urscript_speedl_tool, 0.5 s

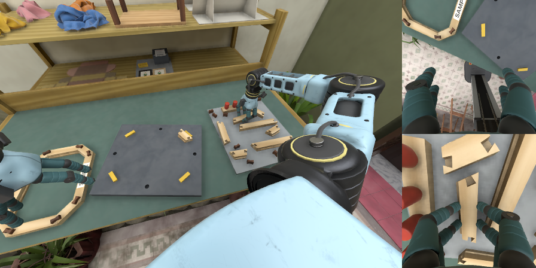R 231 537 543, 0 100 0, 41 0 -91, 24, tips 19 -21 130, 19 20 131, -19 20 131, -19 -21 131. L -321 323 91, 0 100 0, 78 0 62, 112, tips 19 66 131, 19 -66 131, -19 -66 131, -19 66 131. Base. Head -39 52. Camera 1430, 0 79 62, 100 0 0

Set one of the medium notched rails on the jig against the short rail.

speedl(in_tool([-0.074, 0.020, -0.116, -0.01, 0.00, -0.24]), a=5) # right
rq_move(235) # right
set_thumb([0.000, 0.005, -0.002]) # right
set_index([0.000, -0.006, -0.003]) # right
set_middle([0.000, -0.006, -0.003]) # right
set_ring([0.000, 0.007, -0.004]) # right
speedl(in_tool([0.000, 0.000, 0.000, 0.00, 0.00, 0.00]), a=5) # left
rq_move(0) # left
set_thumb([0.000, 0.000, 0.000]) # left
set_index([0.000, 0.000, 0.000]) # left
set_middle([0.000, 0.000, 0.000]) # left
set_ring([0.000, 0.000, 0.000]) # left
set_base([0.000, 0.000, 0.000])
set_head([0.00, 0.00])
